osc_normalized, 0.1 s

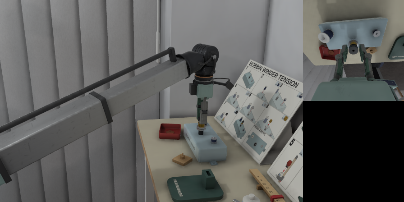R 847 572 121, 0 0 -100, 13 -99 0, 34. Base. Camera 694 -557 576, -2 94 -33, 100 2 0

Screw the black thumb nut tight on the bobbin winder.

[0.000, 0.000, 0.000, 0.000, 0.000, 0.000, 1.00, 0.000, 0.000, 0.000]
